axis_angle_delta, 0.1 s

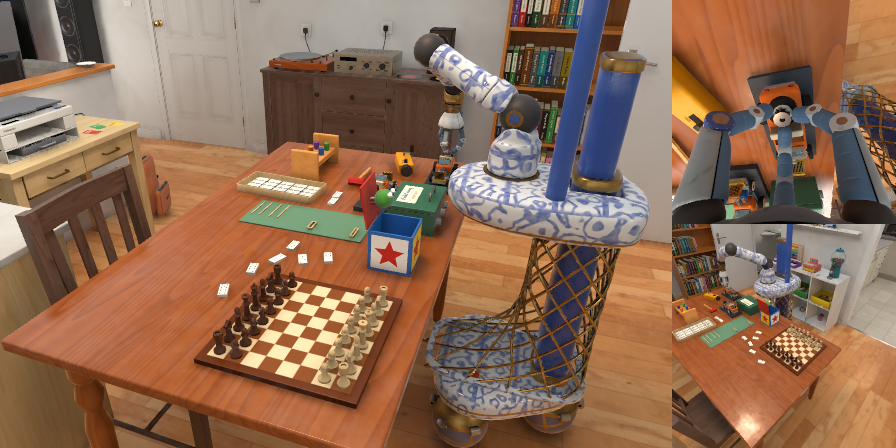R 296 -397 107, -1 -1 -100, -76 65 0, 24, tips 0 -23 146, 15 10 144, -16 11 146. Base. Camera 58 1514 760, 30 -84 -46, -94 -34 0

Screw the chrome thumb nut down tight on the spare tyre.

position: 0.1 0.1 0.0; rotation: 0.00 0.01 1.00 27.7; gripper: 2.9; thumb: 0.0 0.0 0.0; index: 0.3 0.1 0.2; middle: -0.4 0.2 0.0
base: 0.0 0.0 0.0
